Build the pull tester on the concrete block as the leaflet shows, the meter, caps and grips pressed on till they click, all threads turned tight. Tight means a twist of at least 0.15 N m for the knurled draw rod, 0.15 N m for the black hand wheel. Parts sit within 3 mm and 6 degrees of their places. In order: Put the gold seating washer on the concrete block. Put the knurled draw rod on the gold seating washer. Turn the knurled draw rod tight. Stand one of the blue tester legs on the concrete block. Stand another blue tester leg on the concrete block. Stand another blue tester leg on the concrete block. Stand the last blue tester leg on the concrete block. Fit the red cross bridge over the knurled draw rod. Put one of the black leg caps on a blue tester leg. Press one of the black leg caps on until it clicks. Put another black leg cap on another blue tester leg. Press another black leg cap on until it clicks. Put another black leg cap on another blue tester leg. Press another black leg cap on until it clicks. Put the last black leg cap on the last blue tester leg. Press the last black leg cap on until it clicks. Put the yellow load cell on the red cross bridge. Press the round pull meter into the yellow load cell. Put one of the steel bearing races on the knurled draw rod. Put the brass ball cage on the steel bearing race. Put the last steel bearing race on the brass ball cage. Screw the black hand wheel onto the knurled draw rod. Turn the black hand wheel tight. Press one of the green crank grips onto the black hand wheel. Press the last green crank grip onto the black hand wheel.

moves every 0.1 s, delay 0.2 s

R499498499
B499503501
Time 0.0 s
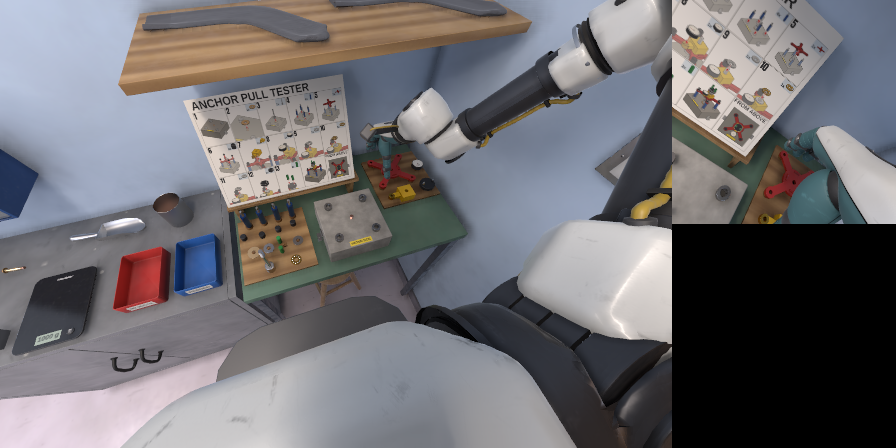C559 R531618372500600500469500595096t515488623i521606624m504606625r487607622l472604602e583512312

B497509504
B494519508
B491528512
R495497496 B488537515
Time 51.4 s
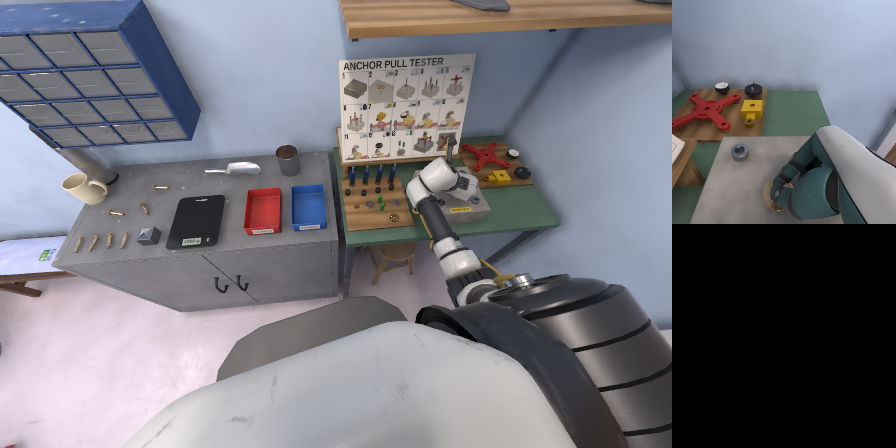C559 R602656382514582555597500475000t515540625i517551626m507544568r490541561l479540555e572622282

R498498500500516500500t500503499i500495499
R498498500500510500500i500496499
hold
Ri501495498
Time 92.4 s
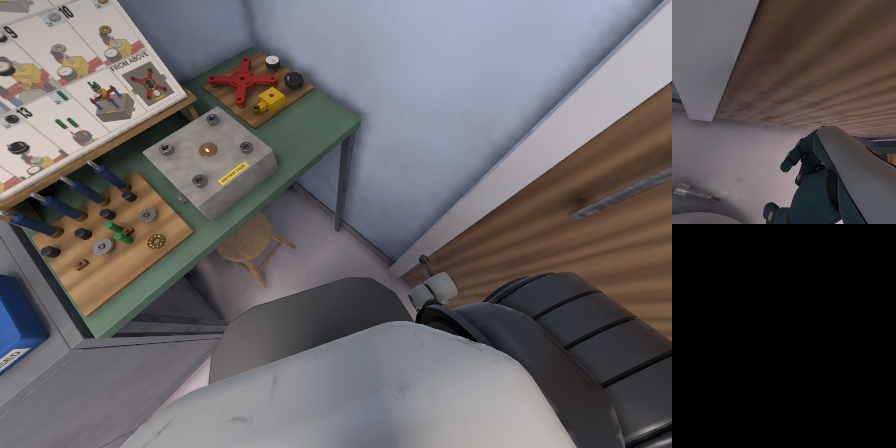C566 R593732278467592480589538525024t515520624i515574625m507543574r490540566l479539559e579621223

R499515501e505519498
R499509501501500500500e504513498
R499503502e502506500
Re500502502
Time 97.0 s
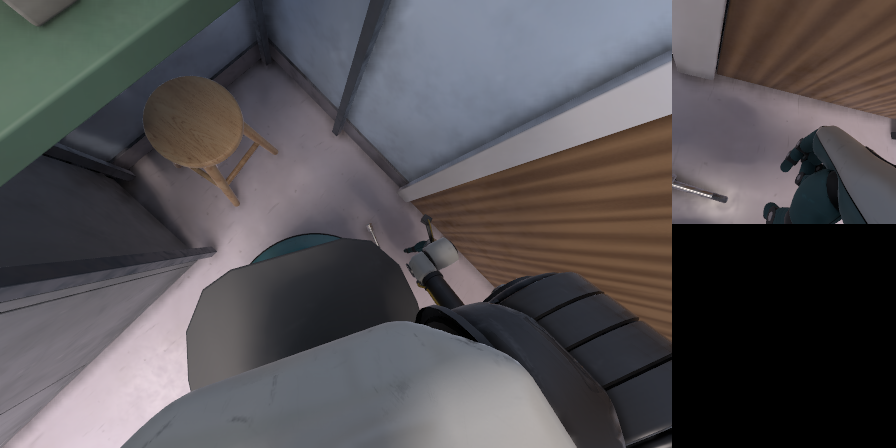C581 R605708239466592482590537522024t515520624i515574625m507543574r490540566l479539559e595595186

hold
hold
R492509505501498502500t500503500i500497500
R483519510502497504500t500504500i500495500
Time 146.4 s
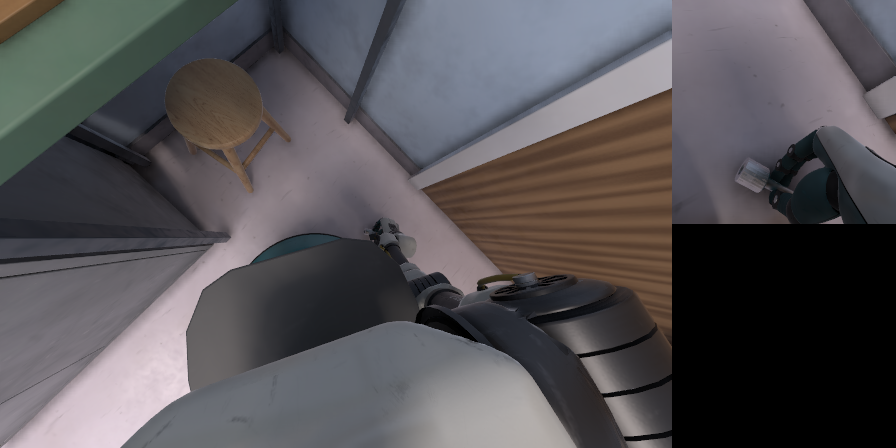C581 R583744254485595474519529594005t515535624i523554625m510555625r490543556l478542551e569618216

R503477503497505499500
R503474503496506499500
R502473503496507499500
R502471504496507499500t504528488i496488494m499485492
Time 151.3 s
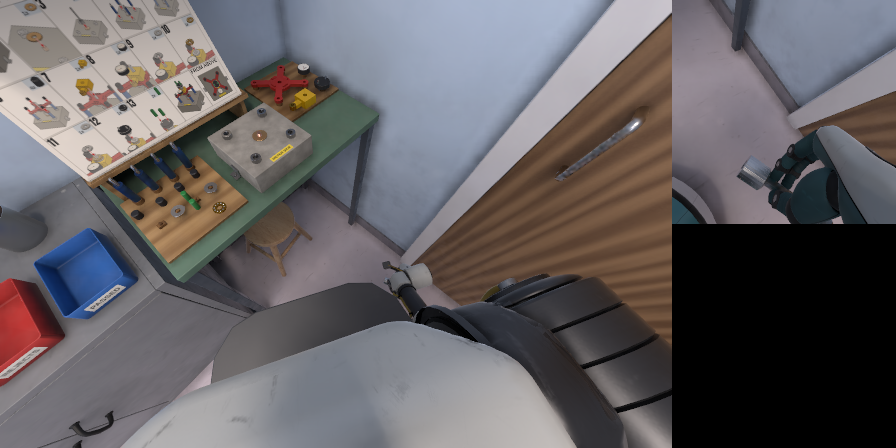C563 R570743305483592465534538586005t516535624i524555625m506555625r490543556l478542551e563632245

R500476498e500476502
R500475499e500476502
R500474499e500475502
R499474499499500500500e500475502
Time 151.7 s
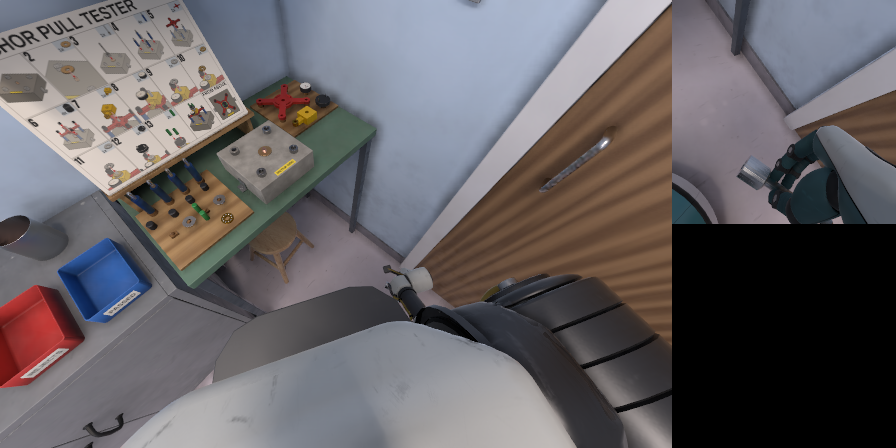C561 R569744308483592465534538586005t516535624i524555625m506555625r490543556l478542551e561633249

R499475499e499476503
R499475500e500476502
R500476500e500476502
R500476499e500476502
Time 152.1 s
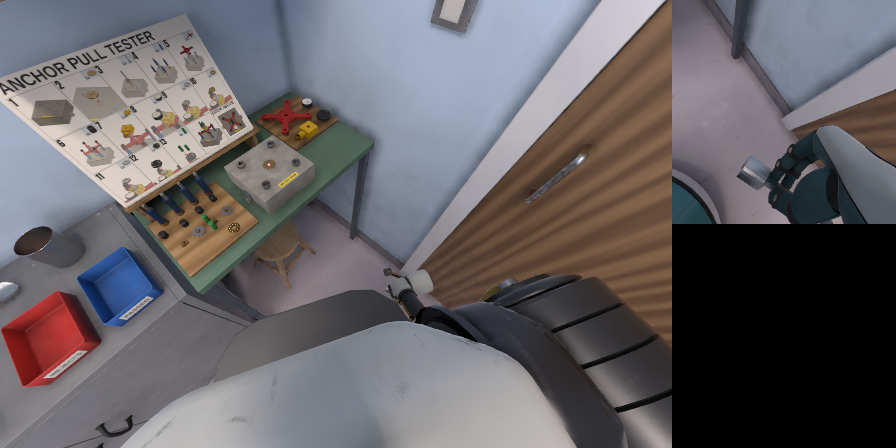C560 R568745310483592465534539586005t516535624i524555625m506555625r490543556l478542551e560633252

R500478499e498476505
R499481499e496476509
R499485500t502527488m499486492e496480509
R499489500e498487506
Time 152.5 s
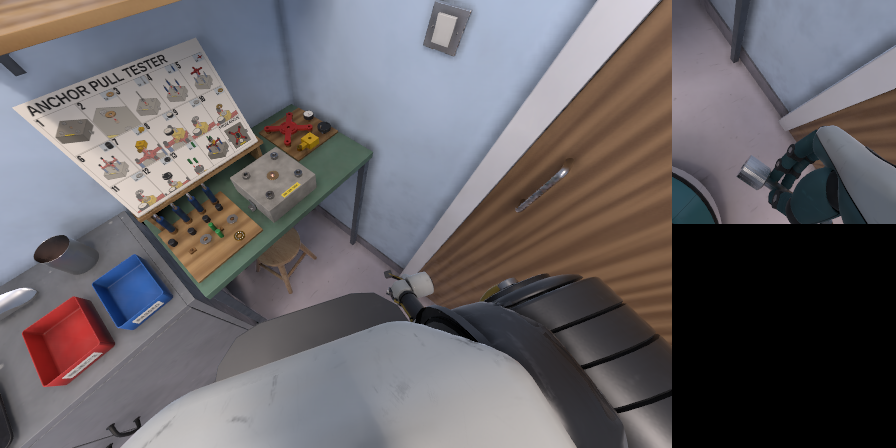C559 R568746311483592465534539586005t516535624i524555625m506555625r490543556l478542551e559633254

R500492500e500494502
Re501498500
hold
hold
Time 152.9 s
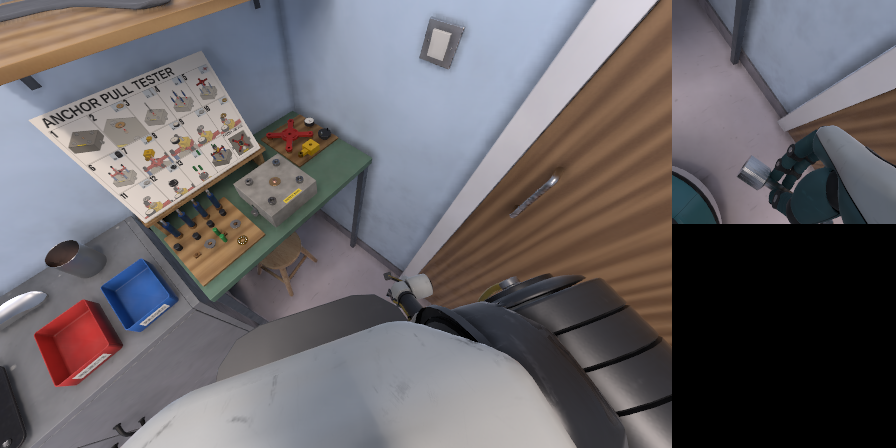C559 R567748312483592465534539586005t515535624i524556625m505555625r490543556l478542551e557632257

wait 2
B500500501
B500502507
B499505518
B498509530
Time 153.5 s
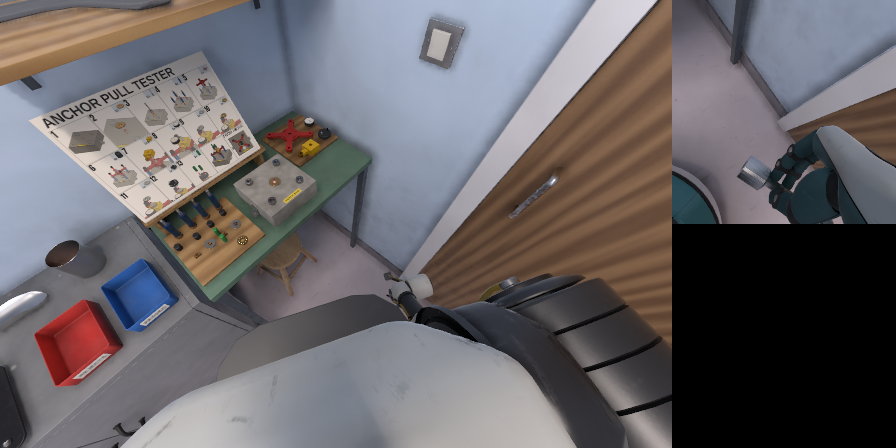C559 R567748312483592465534539586005t515535624i524556625m505555625r490543556l478542551e557632257

B497512542
R498497500t501527489 B497516553
B496518563
B496520570
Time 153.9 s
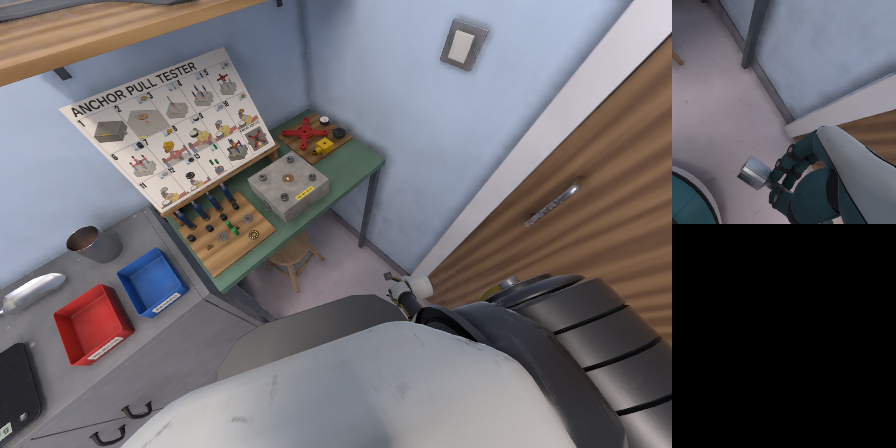C559 R567748312483592465534539586005t515535624i524556625m505555625r490543556l478542551e557632257

B495522575
B495523580
B494523582
B494523582
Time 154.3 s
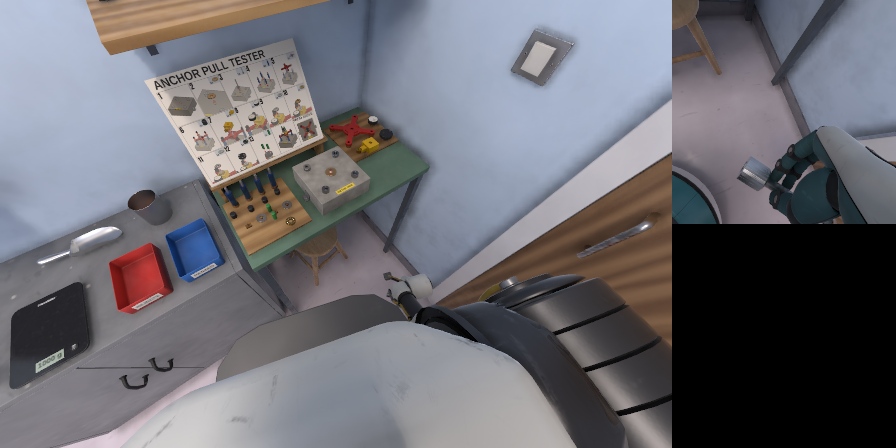C559 R567747312483592465534539586005t514535624i523555625m505555625r490543556l478542551e557632257

B494523579
B495522575
B496520569
B496518563
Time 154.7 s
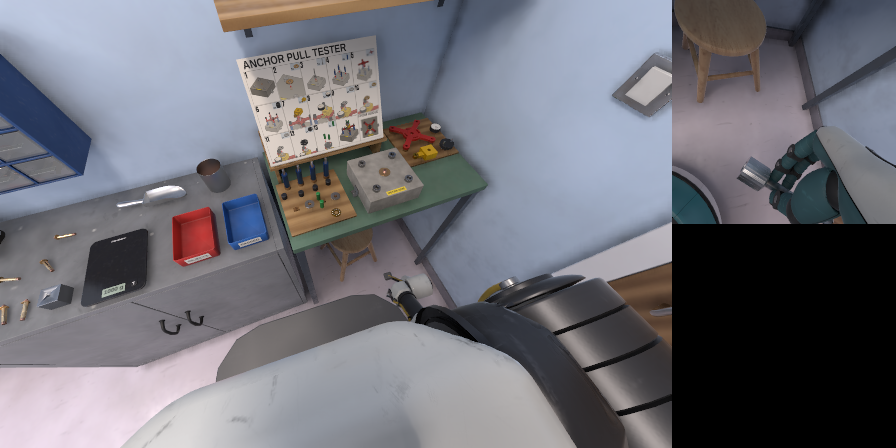C559 R567747312483592464534539586005t514535624i523555625m505555625r490543556l478542551e558632257

B497515553
B497512542
B498509530
B499505518
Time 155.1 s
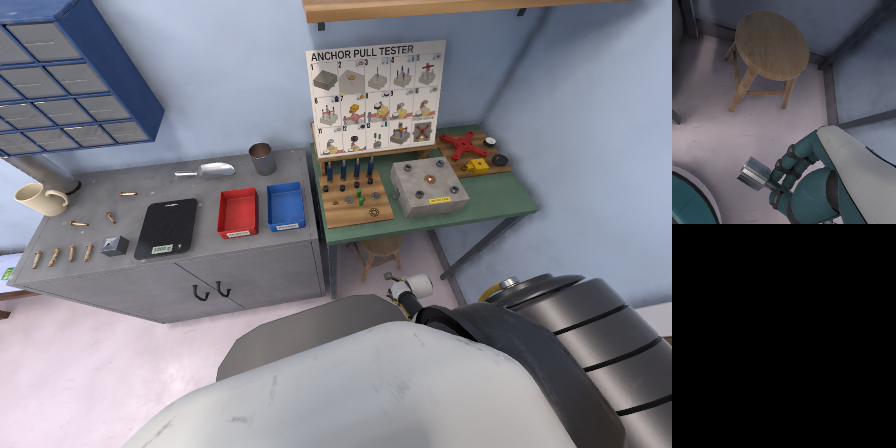C559 R568747312483592464534539586005t514535624i523555625m505555625r490543556l478542551e558632257

hold
hold
hold
hold
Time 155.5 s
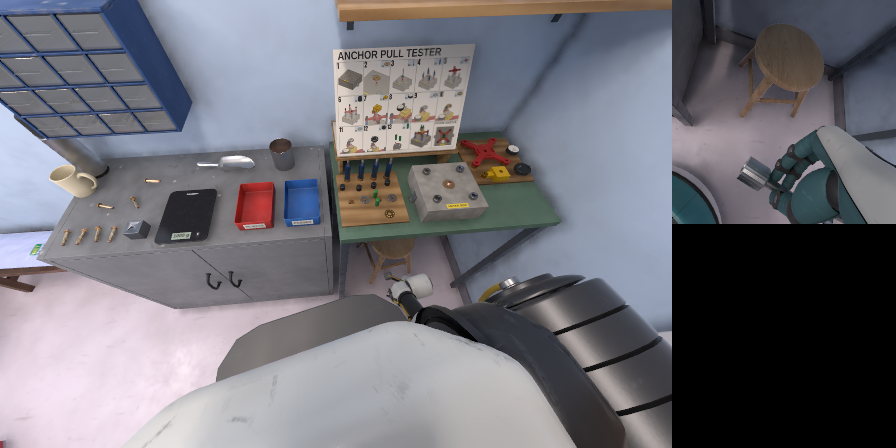C559 R568747312483592465534539586005t514535624i523555625m505555625r490543556l478542551e558632258

hold
R506494500500500499500
R514490501500501497500
R526484502500501495500
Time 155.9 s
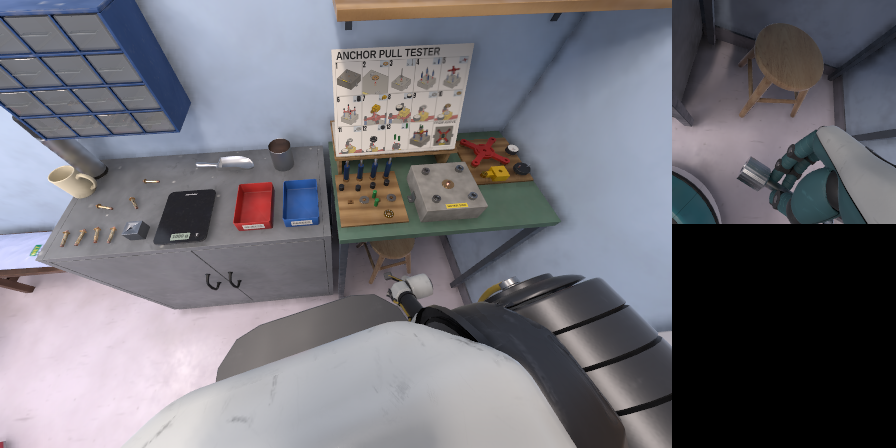C559 R567747312483592465534539586005t514535624i523555625m505555625r490543556l478542551e557632257

R533478502499502494500
R541471502499501492500
R542466502499501491500
R540461502500501490500
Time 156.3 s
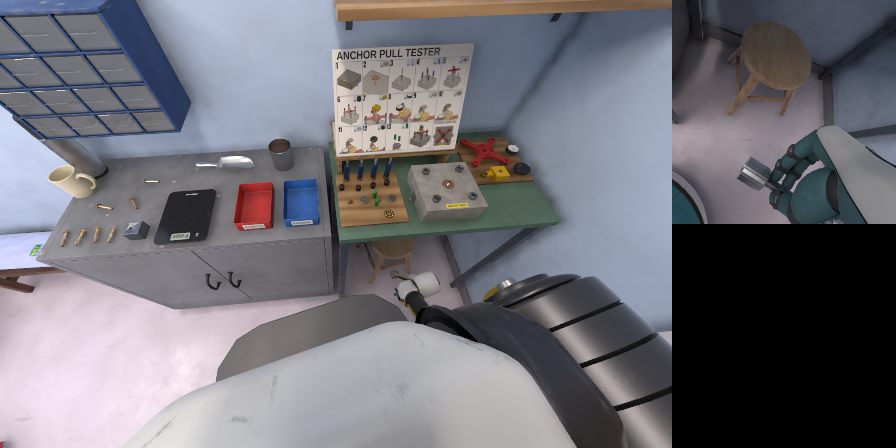C559 R576743313488593464537537585005t514535624i523555625m505555625r490543556l478542551e563631253

R537458502500501490500
R533455502500500489500
R531452503500499489500
R526449503501499489500
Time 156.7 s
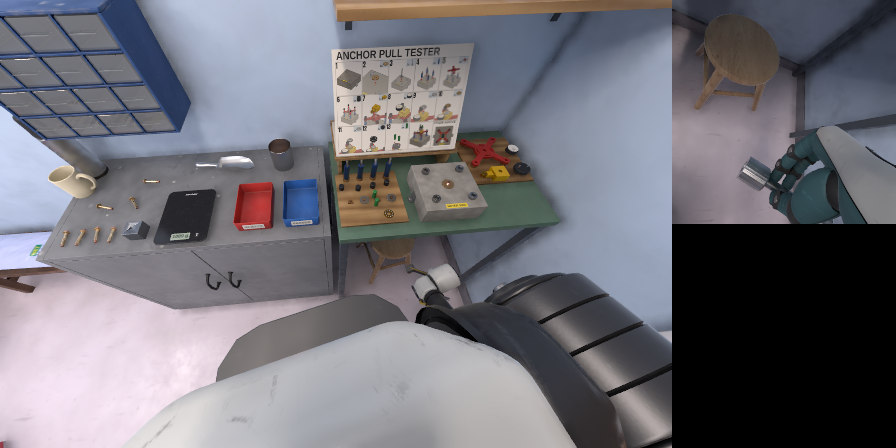C559 R593729313499593464543533584005t514535624i523555625m505555625r490543556l478542551e575627246

R521447504502498489500
R515445504502497489500i497486494
R510444504503496489500
R505442505503496489500
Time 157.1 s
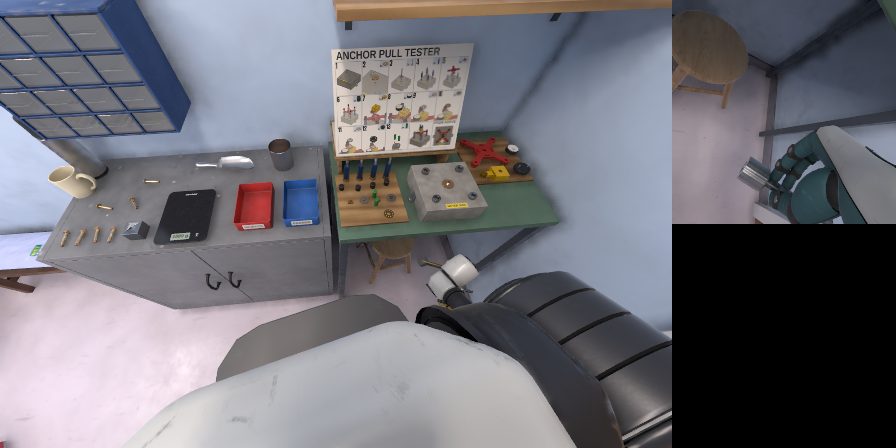C559 R604710315514593466546524585005t514535624i523555625m505555625r490543556l478542551e588619239

R500442505504495489500
R494441507505494489500
R490443507506492489500
R486444510507491490500
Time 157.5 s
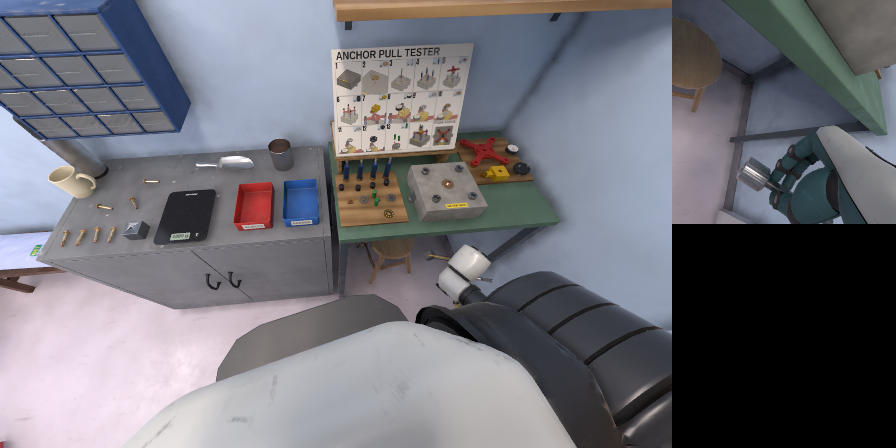C559 R607688317529591472544513589005t514535624i523555625m505555625r490543556l478542551e600609236

R484445511508490491500
R482447515510489491500
R481449518511488491500
R481454521511487491500
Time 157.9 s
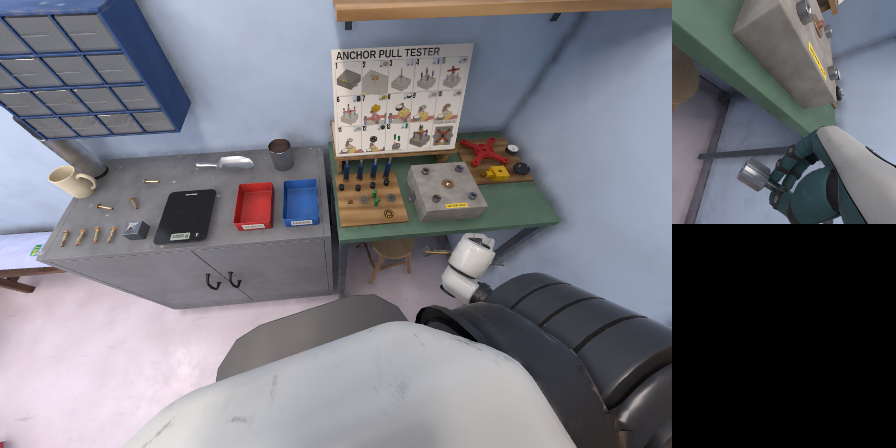C559 R604666320544589485534499594005t514534624i523555625m505555625r490543556l478542551e609599236

R483459523511486491500
R485464526512486491500
R486469528511486491500
R488473529510486490500
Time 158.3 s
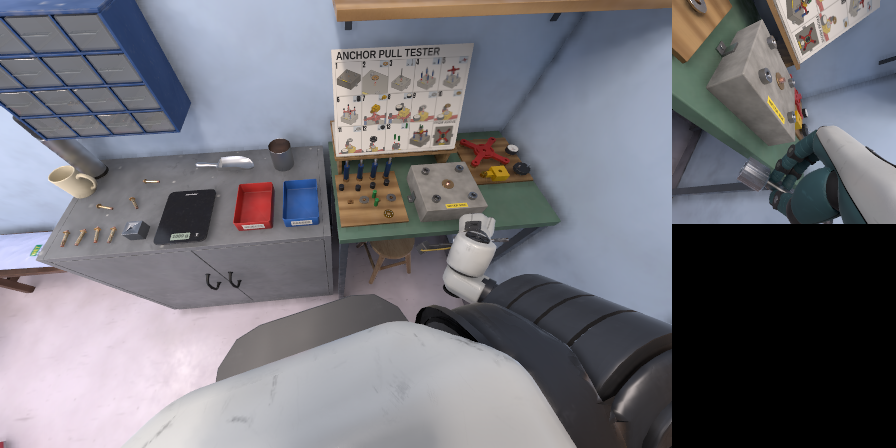C559 R598648329555583507516481597005t514534624i523555625m505555625r490543556l478542551e615592240

R490476529510486489500
R492479529509486488500
R492481529509486487500
R493483529508487487500
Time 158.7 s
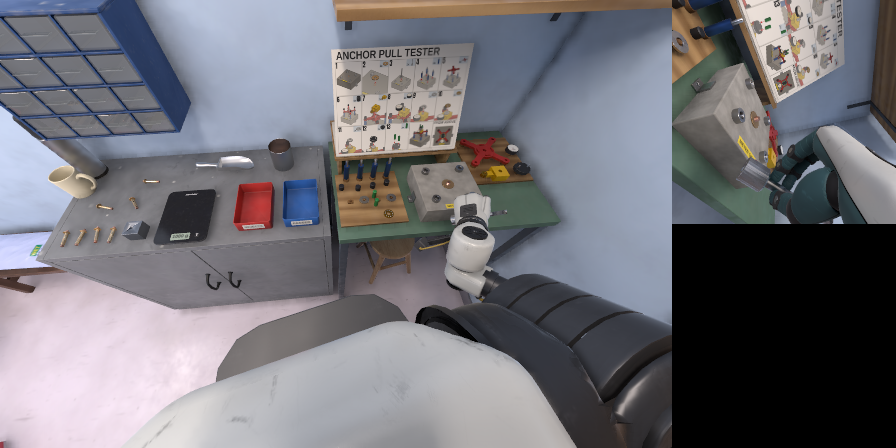C559 R594637340561573529495467594005t514534624i523555625m505555625r490543556l478542551e616590244

R494485528507488486500
R496487527506488485500
R496489526505488485500
R497490526504488484500
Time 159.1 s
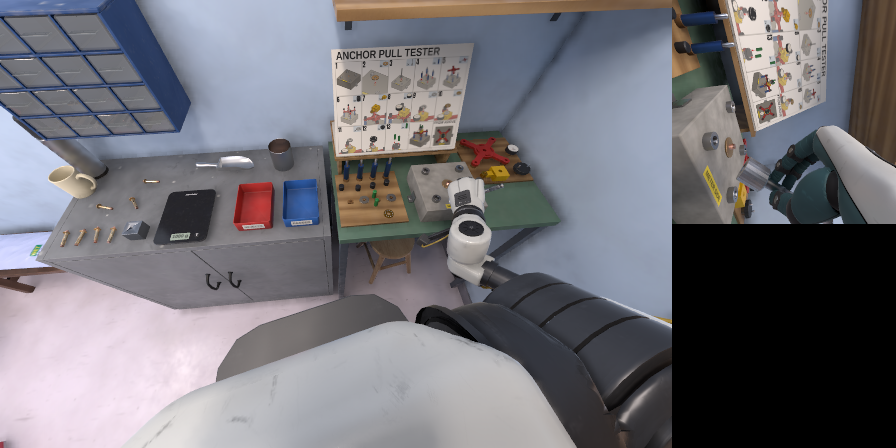C559 R592630352566558548472460587005t514534624i523555625m505555624r490543556l478542551e616591247

R498492525503489483500
R499494525502490483500
R499496524502490483500
R500498523501491482500
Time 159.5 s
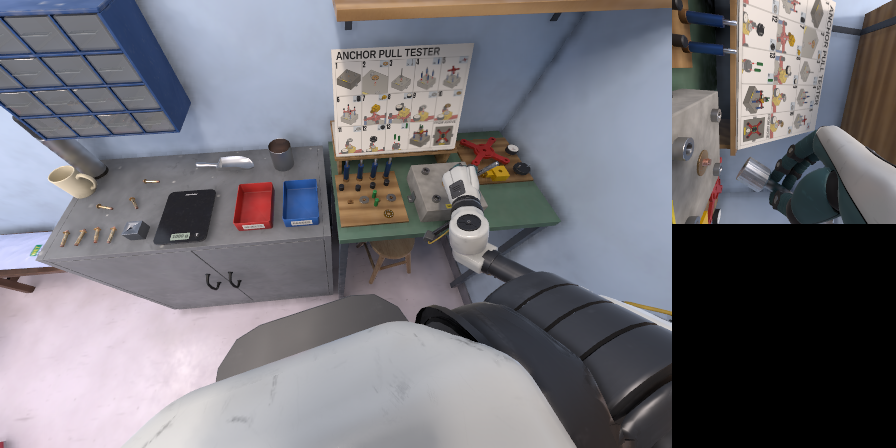C559 R591626362568540561450464579005t514534624i523555625m505555624r490543556l478542551e615593251

R502500521499491482500
R503501520498492482500
R504502520498492482500
R504504518498493484500
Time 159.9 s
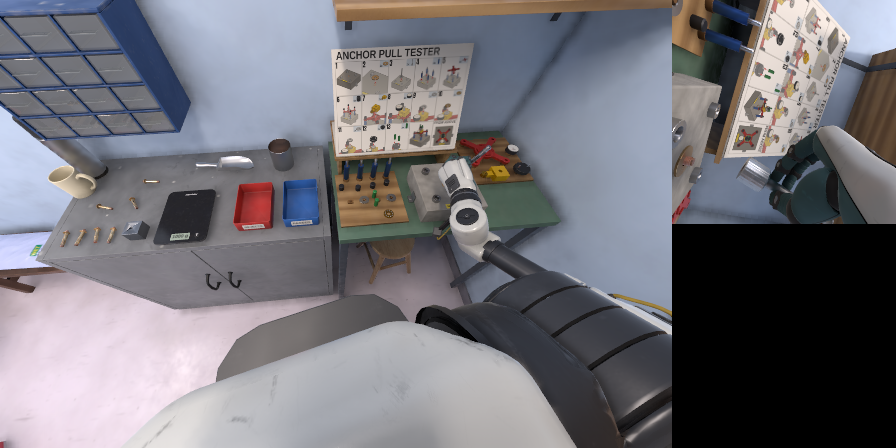C559 R592625371568523570434477572005t514534624i523555625m505555624r490543556l478542551e613596255

R504504515497495486500
R503503511497496489500
R501502507498497492500
R500501504
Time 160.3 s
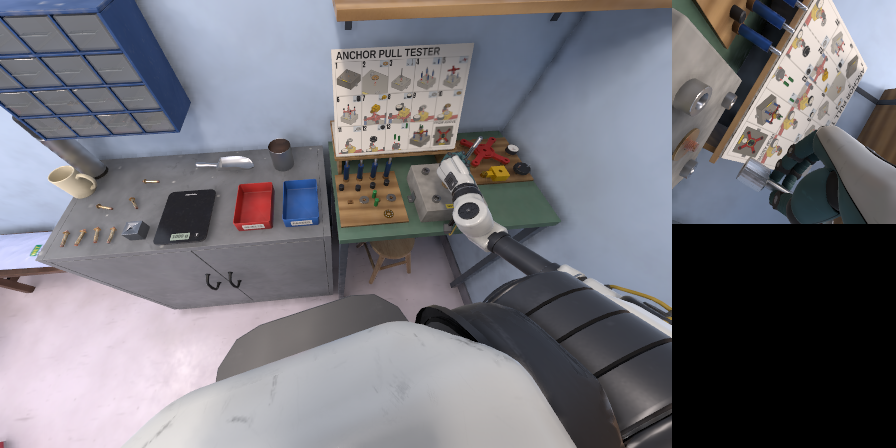C559 R594626379565510576425495565005t514534624i523555625m505555624r490543556l478542551e612597258

hold
R499498500500500500500
hold
hold
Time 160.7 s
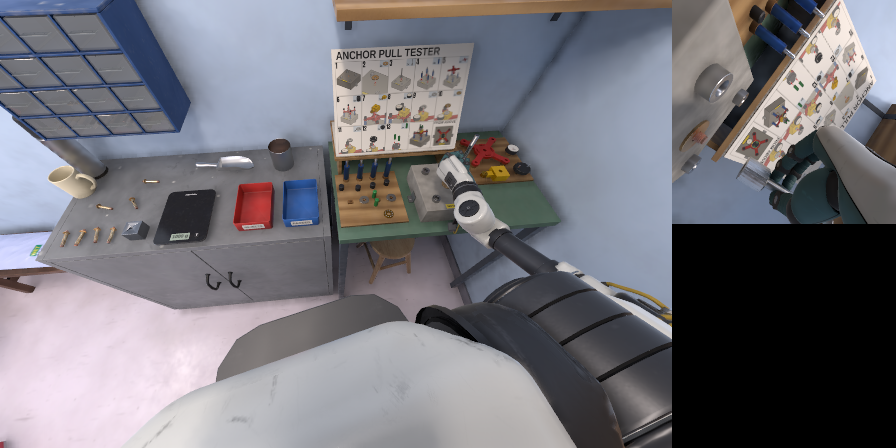C559 R595627381563507577423502563005t514534624i523555625m505555624r490543556l478542551e611597259

hold
hold
R497497500
hold
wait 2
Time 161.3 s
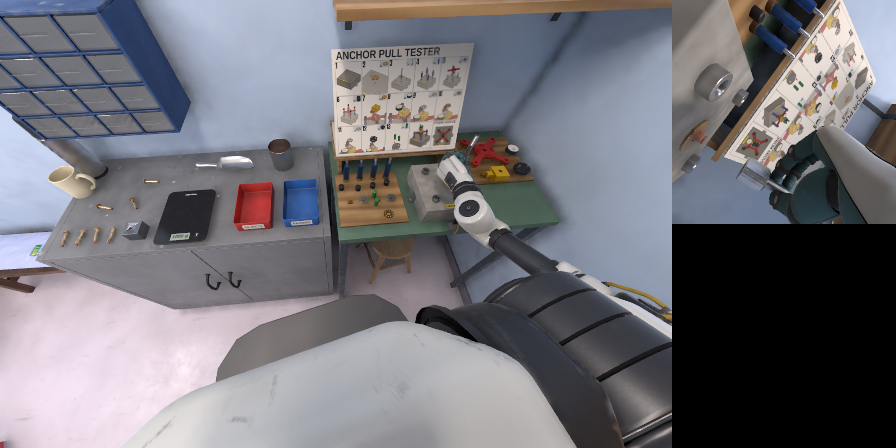C559 R595627381563507577423502563005t514534624i523555625m505555624r490543556l478542551e611597259

R498501498501498499500
R498505497501495499500
R499510497501492499500
R501513498500490500500
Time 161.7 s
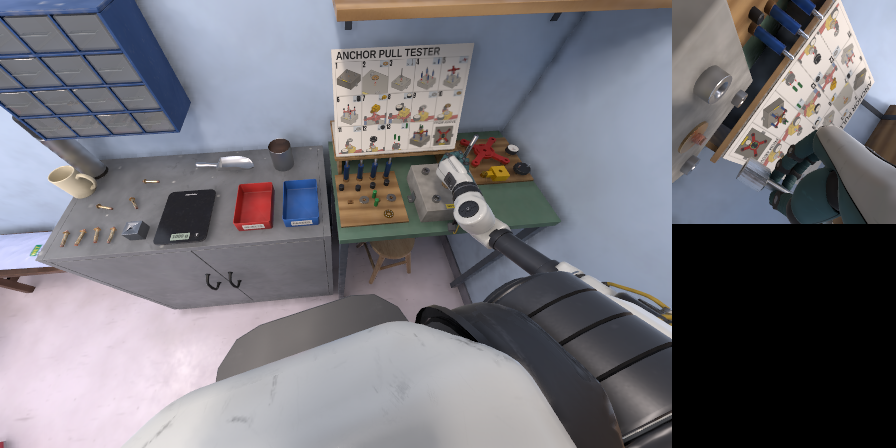C559 R594628381562506578422502562005t514534624i523555625m505555624r490543556l478542551e611597259

R501515498500489500500
R501515499499489500500
R500512499500490500500
R500511499500491500500
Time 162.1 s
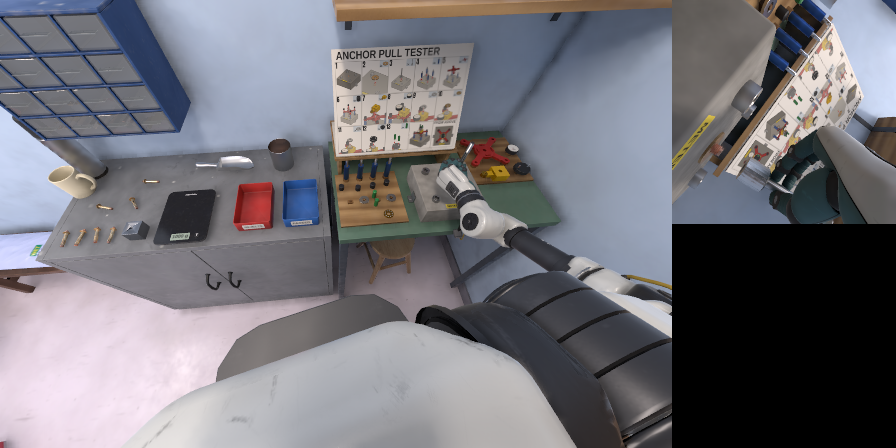C559 R594634380551505586414502551005t514534624i523555625m505555624r490543556l478542551e614592261

R500508499499493500500
R500506499499495500500
R500502499499497500500
R499499499
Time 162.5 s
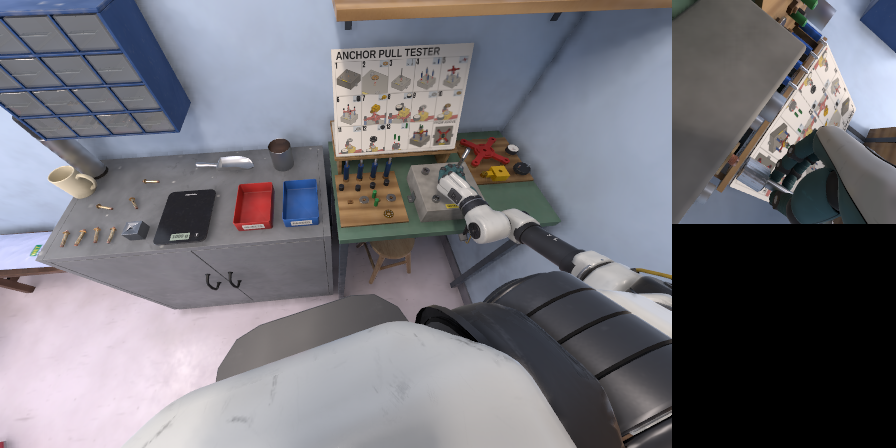C559 R595638380541506591409502541005t514534624i523555625m505555624r490543556l478542551e615590263

hold
hold
hold
R498499499501500500500
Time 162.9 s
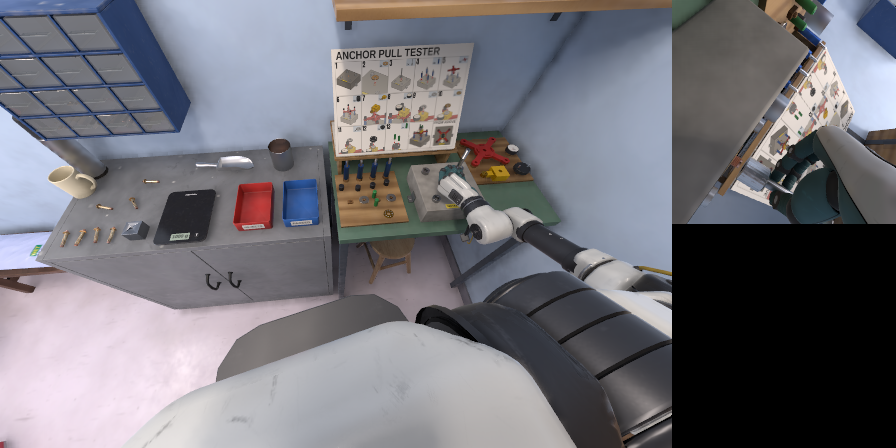C559 R595639380540506592408502540005t514534624i523555625m505555624r490543556l478542551e616589264

R498500499
R498500500
R498500500501500500500
hold
R499500499
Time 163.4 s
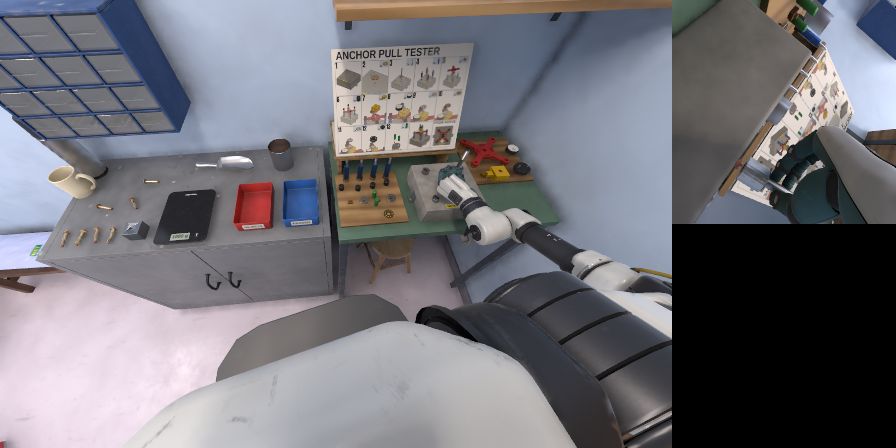C559 R594640380540506592408502540005t514534624i523555625m505555624r490543556l478542551e615590264

R499499500
R499500500
hold
R499500499
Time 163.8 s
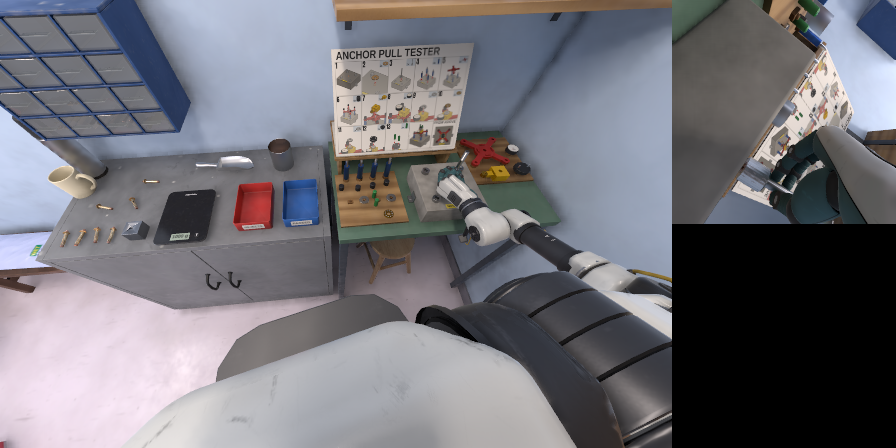C559 R594640380540505592408501540005t514534624i523555625m505555624r490543556l478542551e615591263

hold
hold
Rt502528488m500487493
hold
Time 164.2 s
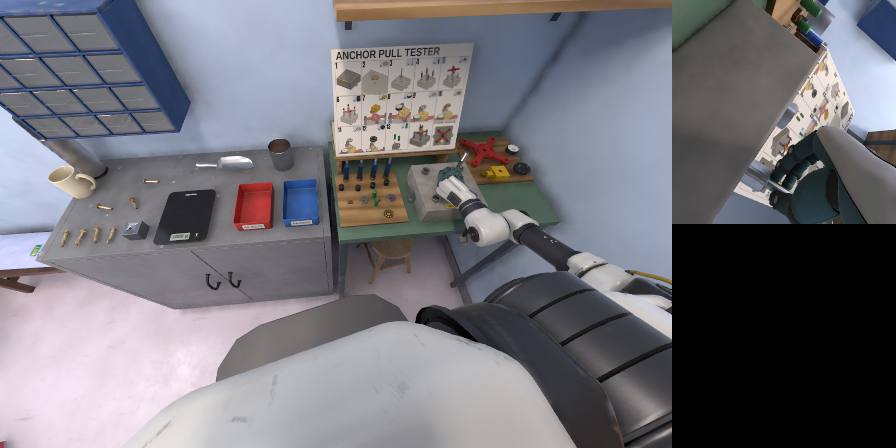C559 R595641380540505592408501540005t514534625i523554625m505554624r490543556l478542551e614592263

hold
R498498500500502500500
R498499500500504500500
R497499501500508500500
R497499501500512500500
R496499502500516500500
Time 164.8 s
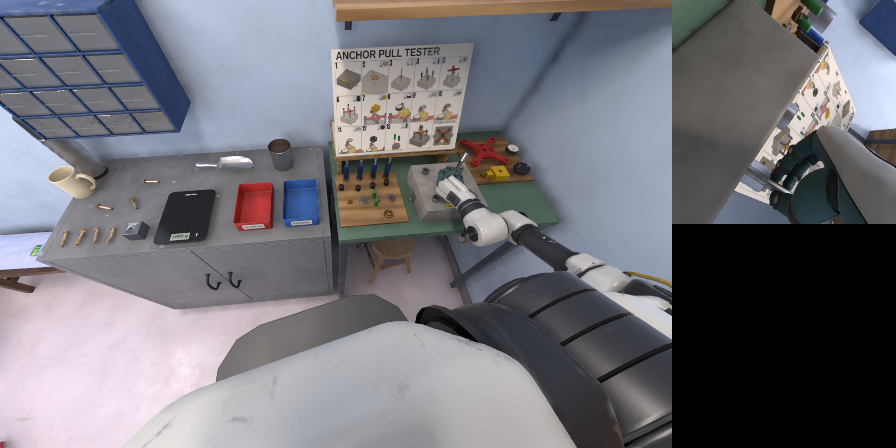C559 R595641380542505591409501542005t514534624i523554625m504554624r490543556l478542551e614593263

R496499503500518500500
R496499503500520500500
R496499503500521500500
R496499503500521499500
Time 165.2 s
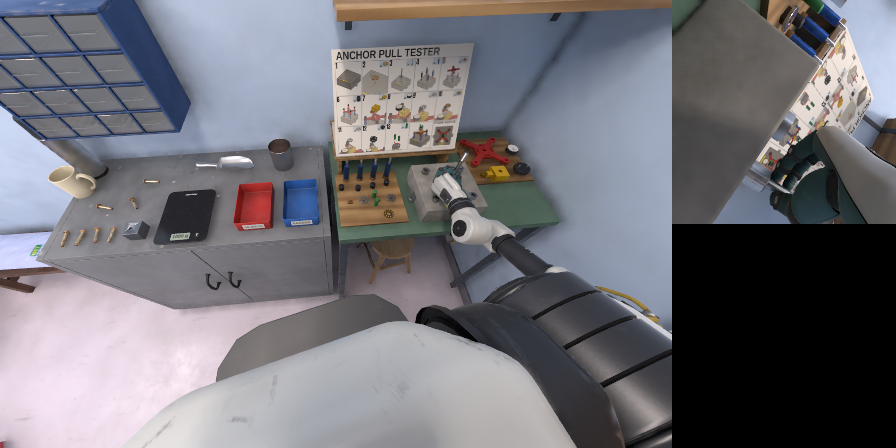C559 R594641381558505581419500558005t513534624i523554625m504554624r490543556l478542551e607603260

R497499504500521499500
R497499504500521499500
R497499504500521499500
R498499504500521500500
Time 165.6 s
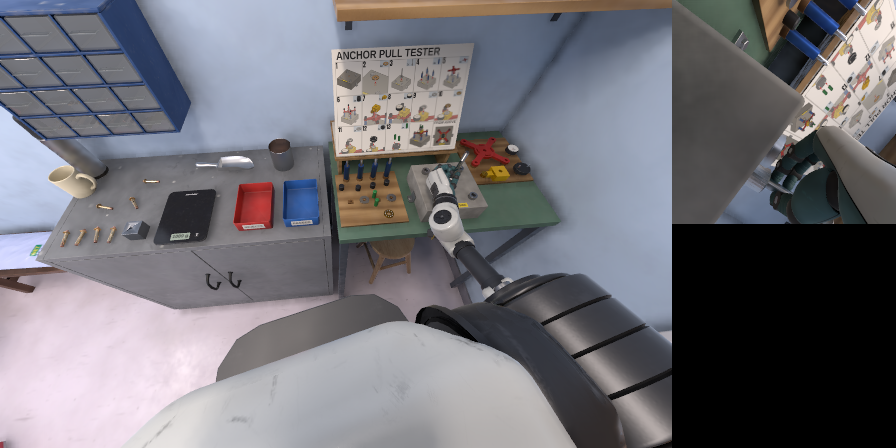C559 R594641381578505562438500578005t513534624i523554625m504554624r490543556l478542551e591618259

R498499504500520500500
R498499504500520500500
R498499504499520500500
R499499504500520500500
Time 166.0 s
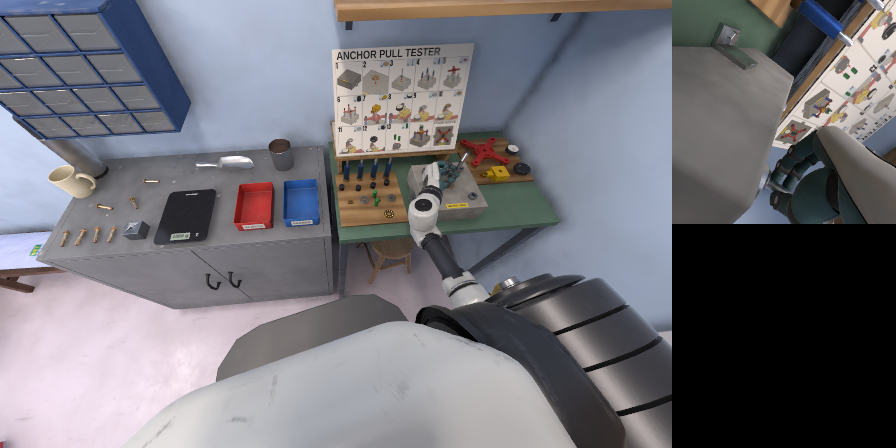C559 R595641382593505538462500593005t513534624i523554625m504554624r490543556l478542551e575626265

R499499503500518500500
R499499503500516500500
R499499502500512500500t503528488i497486493
R499499501500507500500
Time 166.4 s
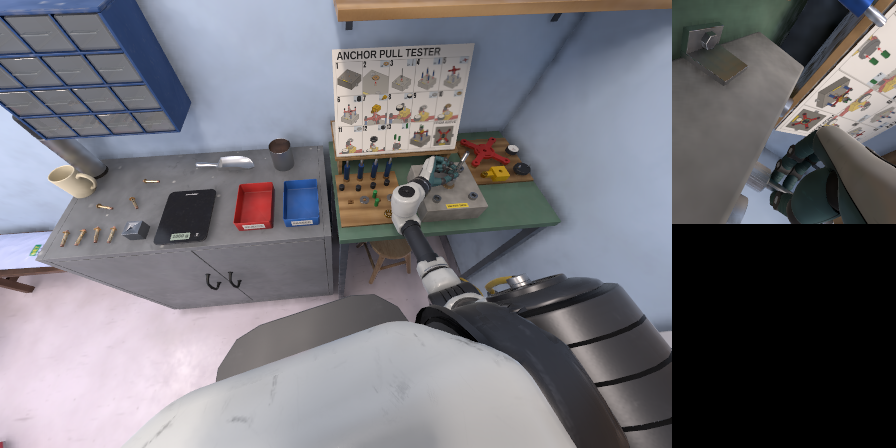C559 R595641382599505512488500599005t513534624i523554625m504554624r490543556l478542551e563627275

hold
Ri500487494
hold
hold
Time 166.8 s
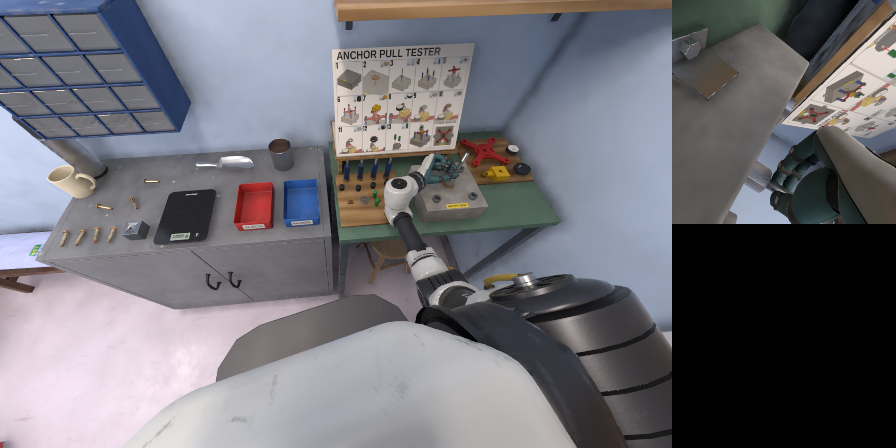C559 R595642382600505501499501600005t513534624i520554624m504554624r490543556l478542551e559627281

R499497499
R499495499i497486494
R499494499
R499494499
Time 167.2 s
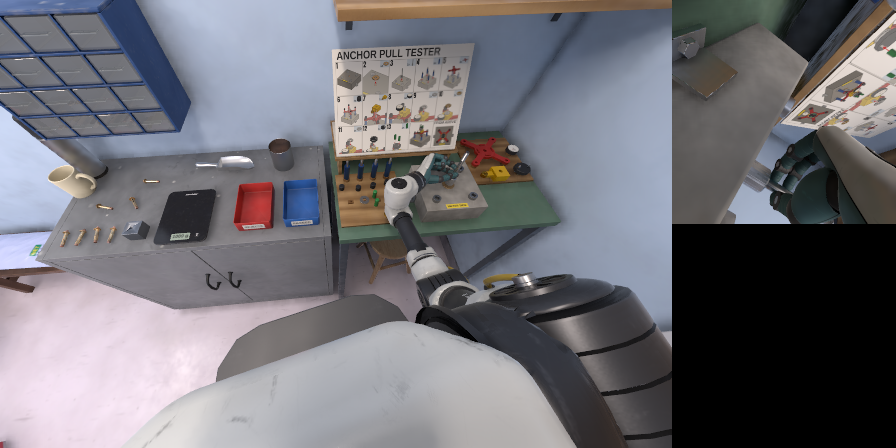C559 R595641382600506501499500600005t513534624i524554625m504554624r490543556l478542551e559627281

R499494499
Rt502529488i495485493
hold
hold
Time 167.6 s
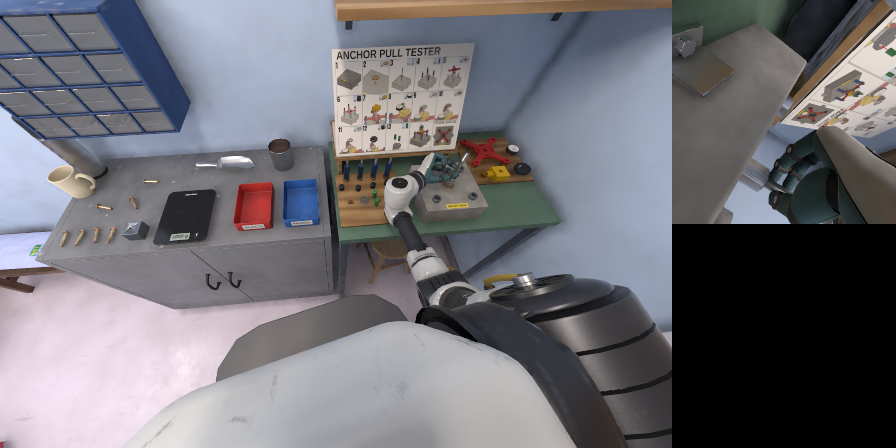C559 R594641382600506501499501600005t515534625i525554625m504554624r490543556l478542551e559627280

R499497499t500515495i499492497m501493497
R499498499t501500500i501500500m500499500
Rt500498500i502502500m500502500
R499498499t500496500i501504500m499504500
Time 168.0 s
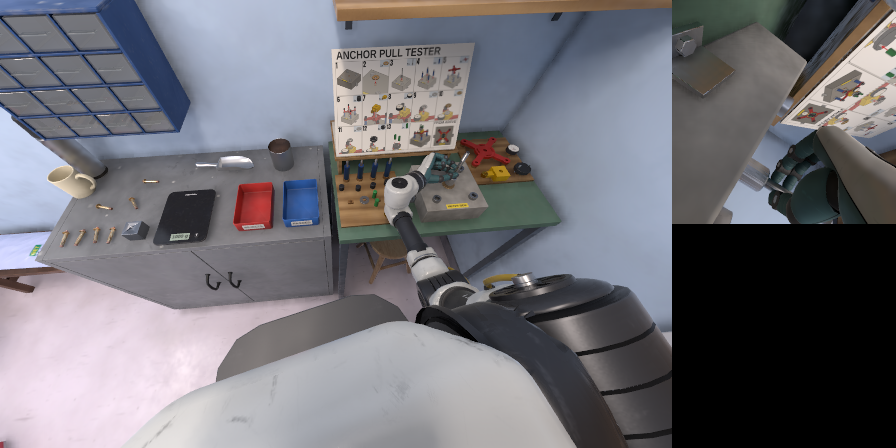C559 R594641382600506501499501600006t515534625i522554625m504554624r490543556l478542551e559627280

R496498499t499492499i501512500m499511500r500499502l500499501
R492498499t499485499i500518500m500518500r500497503l500498504
R485497499t500489499m502515500r500498506l500499503
R481495497500500501500t500495500r500499504l501499505
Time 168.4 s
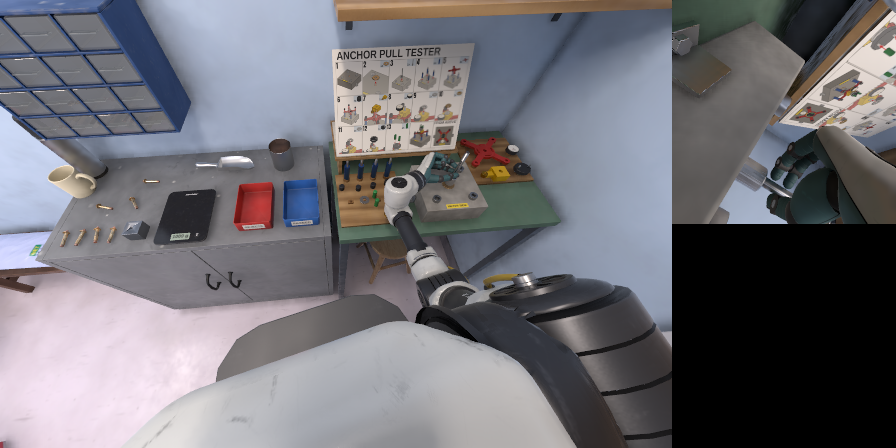C559 R594640382600505501499500600016t515529625i524559625m504559625r490542556l478541551e559627281

R478495491505501507500r500500503
R479497484509502512500m501501501r500500502l501499504
R486498486507501510500r500500502
R494498492503501505500r500500502
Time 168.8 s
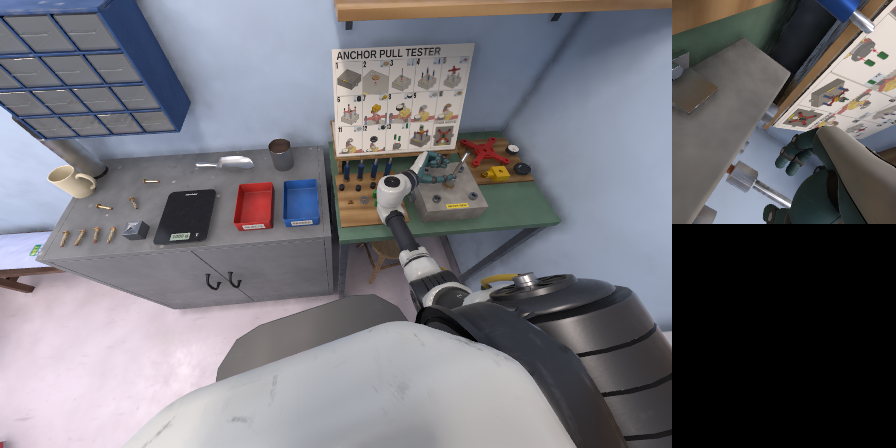C559 R588639381600508501499499600040t515519624i524574625m506574625r490540562l478540557e554628280

Rr500500502l500500501
Rr500500502
Rr500500502
hold
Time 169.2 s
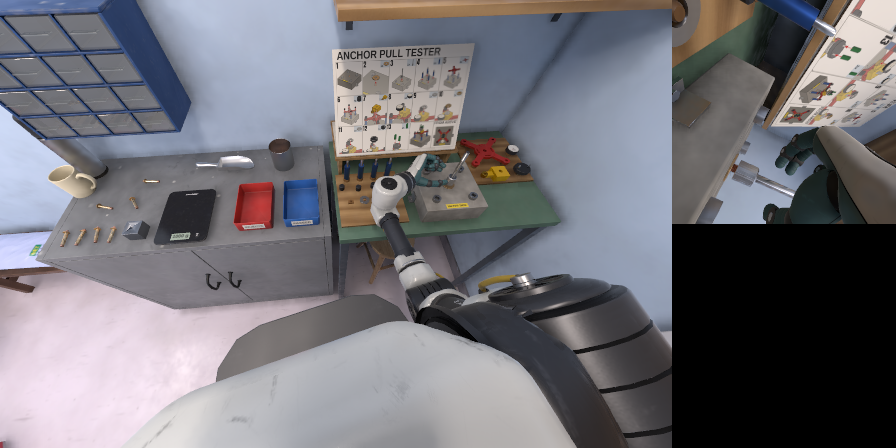C559 R584640378598518500501492600040t515519624i524574625m506575626r490540564l479539559e553629277

hold
hold
R500499499
hold
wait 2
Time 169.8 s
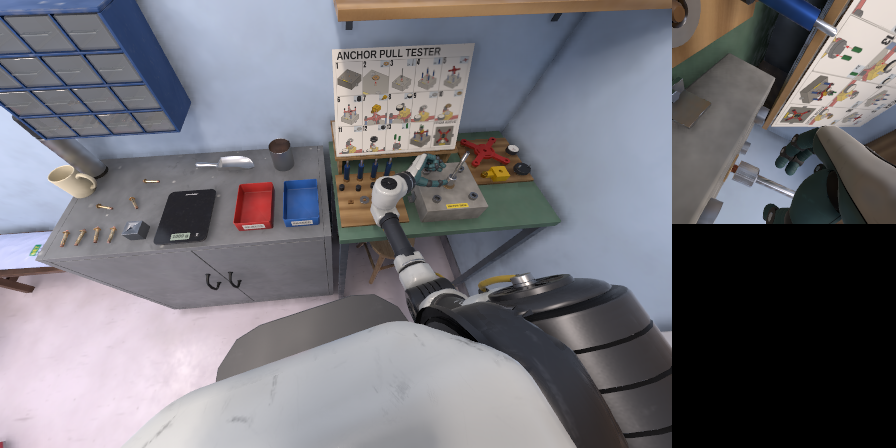C559 R585640378598518500501492600040t515519624i524574625m506575626r490540566l478539559e553629277

R499498499i500500501
Rt500497501i499505502m500496498
Rt500487501i497515502m499482487
Rt500477501i495524500m499470467
Rt500474498i492525497m500476458
Rt500481497m501488465
